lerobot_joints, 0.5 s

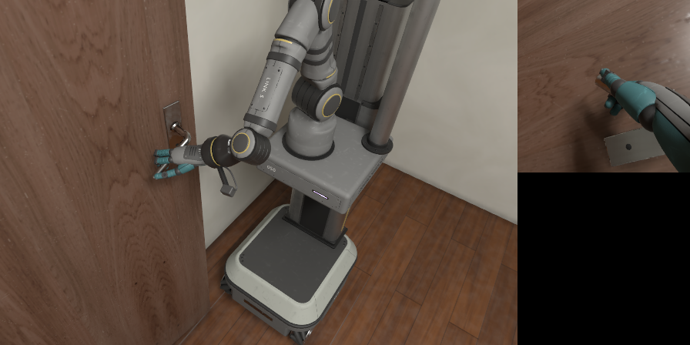R joints 16 10 21 126 -78 65 106, 425 -143 945, -11 -48 -87, 53 -77 36, 0, tips 54 80 67, 19 67 88, 4 71 93. Torso joints 496. Camera 848 348 1583, -59 -38 -71, -58 81 5
{"j1.pos": 16.3, "j2.pos": 9.6, "j3.pos": 21.1, "j4.pos": 125.6, "j5.pos": -77.9, "j6.pos": 65.3, "j7.pos": 106.4, "grip.pos": 0, "thumb_x.pos": 54.0, "thumb_y.pos": 80.0, "thumb_z.pos": 67.2, "index_x.pos": 19.4, "index_y.pos": 67.4, "index_z.pos": 88.0, "middle_x.pos": 3.9, "middle_y.pos": 70.6, "middle_z.pos": 93.2, "t1.pos": 495.6}

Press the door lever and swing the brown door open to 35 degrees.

{"j1.pos": 6.1, "j2.pos": 14.0, "j3.pos": 26.7, "j4.pos": 116.9, "j5.pos": -74.6, "j6.pos": 76.3, "j7.pos": 122.0, "grip.pos": 0, "thumb_x.pos": 54.4, "thumb_y.pos": 79.9, "thumb_z.pos": 67.6, "index_x.pos": 19.4, "index_y.pos": 66.4, "index_z.pos": 88.0, "middle_x.pos": 4.0, "middle_y.pos": 70.4, "middle_z.pos": 93.1, "t1.pos": 495.6}
